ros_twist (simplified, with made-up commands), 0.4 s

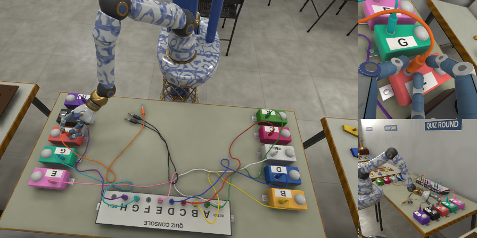R 536 -447 78, 65 -61 -46, -69 -72 -2, 26, tips 0 -23 147, 20 11 147, -14 10 145. Base. Camera 857 23 844, -49 -1 -87, -7 100 3

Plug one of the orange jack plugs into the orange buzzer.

twist: {linear: {x: -0.001, y: -0.003, z: 0.055}, angular: {x: 0.17, y: 0.19, z: 0.02}}
gripper: {position: 0.038}
thumb: {thumb_x: 0.000, thumb_y: 0.000, thumb_z: 0.000}
index: {index_x: 0.000, index_y: 0.000, index_z: 0.000}
middle: {middle_x: -0.009, middle_y: 0.003, middle_z: 0.003}
cmd_vel: {linear: {x: 0.000, y: 0.000}, angular: {z: 0.000}}
